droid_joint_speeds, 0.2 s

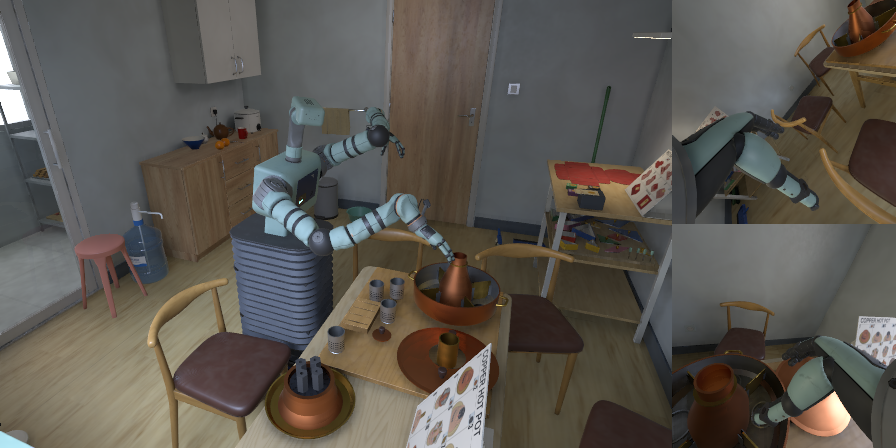R joints 70 39 -23 75 58 -98 108, 722 -234 1011, 33 36 -87, 74 -68 0, 74, tips 13 -4 104, 18 83 105, 3 83 105. L joints 125 16 88 123 35 144 9, 350 446 1127, 0 0 -100, -100 9 0, 81, tips 13 10 103, 18 -89 104, 3 -90 105. Torso joints 206. Base. Camera 876 -1447 1658, -36 83 -42, 92 39 -1

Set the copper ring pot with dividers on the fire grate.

[0.40, -0.42, -0.13, -0.70, -0.24, 0.66, -0.40, 0.08, 0.000, 0.000, 0.000, 0.000, 0.000, 0.000, 0.000, 0.000, 0.000, 0.00, 0.00, 0.00, 0.00, 0.00, 0.00, 0.00, 0.00, 0.000, 0.000, 0.000, 0.000, 0.000, 0.000, 0.000, 0.000, 0.000, 0.000, 0.000, 0.000, 0.00]
